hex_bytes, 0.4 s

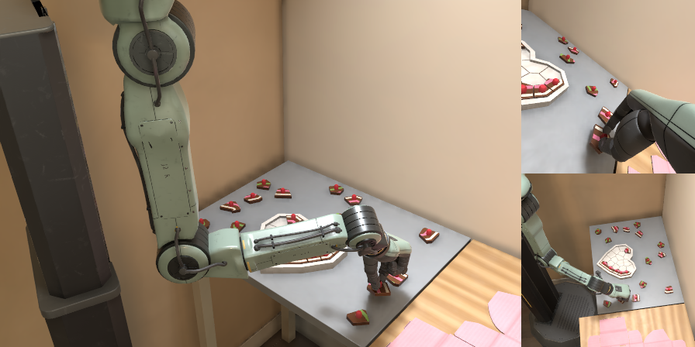R 244 867 944, 1 100 0, 70 -1 71, 0, tips 19 41 148, 22 69 150, 8 52 81, -13 49 72. Camera 1719, -2 52 86, 100 4 0

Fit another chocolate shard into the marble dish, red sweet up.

B2A9226BD81A8087A9FFF8008008008008008008018087E280080A7E2
